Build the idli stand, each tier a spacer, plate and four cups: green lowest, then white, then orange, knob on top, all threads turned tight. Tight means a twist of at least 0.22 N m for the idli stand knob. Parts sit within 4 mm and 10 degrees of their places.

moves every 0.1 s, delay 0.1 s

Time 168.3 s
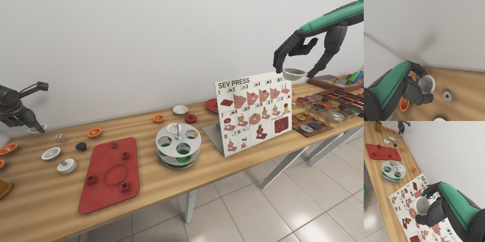C540 R574528334500600499418501557053t515512624i524579626m506580625r490540562l478540556e619525257 L349586343498600502587503451054t515489625i523419626m506420625r490460562l479460556e374549245 E500532

L561483490499515499500
L562485490499515499500
L563487490499515499500
L563489490499516499500
L563490490500516499500e501501504
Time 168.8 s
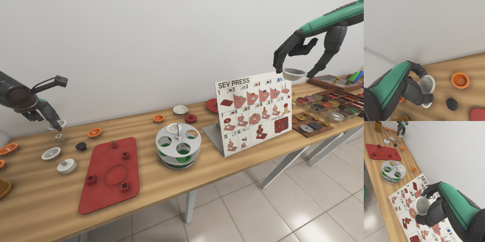C540 R574528334500600499418501557053t515512624i524579626m506580625r490540562l478540556e619525257 L380577338498600502572503430054t515489625i523420626m506420625r490460562l479460556e372544239 E500532

L563491490500516499500e503503510
L563492490499516500500
L563494490499516500500
L563495491500516499500
L563496491500516499500
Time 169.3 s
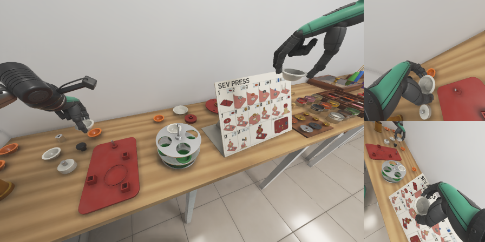C540 R574528334500600499418501557053t515512624i524579626m506580625r490540562l478540556e619525257 L413573333498600502550503413054t515489625i523420626m506420625r490460562l479460556e374548246 E500532

L563497490500516500500
L563498490500516500500e520516534
L563500491499516499500e523514535
L562501492499516499500e527514536
L562503491500515500500e531514535
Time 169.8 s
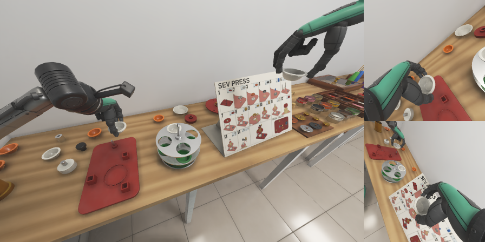C540 R574528334500600499418501557053t515512624i524579626m506580625r490540562l478540556e619525257 L445572328499600502523502403054t515489625i523420626m506420625r490460562l479460556e383556262 E500532

L562505491500515500500e533512533
L558506492500514499500
L551507493500513499500
L538506495500510500500
L526505496500507500500t499497499i501501499
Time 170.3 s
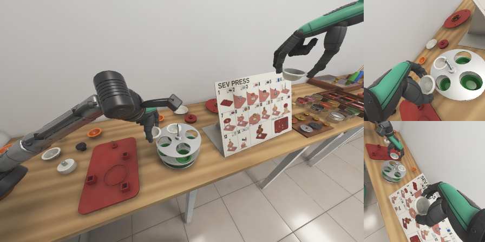C540 R574528334500600499418501557053t515512624i524579626m506580625r490540562l478540556e619525257 L476575324500600502497502400054t515489625i523420626m506420625r490460562l479460556e400563278 E500532

L513503498
hold
hold
hold
hold
